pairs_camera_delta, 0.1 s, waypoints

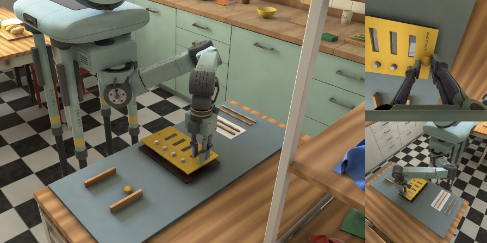R 53 102 1130, -1 85 53, 79 33 -52, 24. Base. Camera 770, 1 -85 -53

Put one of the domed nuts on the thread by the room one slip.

position x=+0 y=+3 z=+2 rotation rx=+0.0 ry=+0.2 rz=+0.3 grip=-10 | base forward=+0 left=+0 turn_left=+0.0
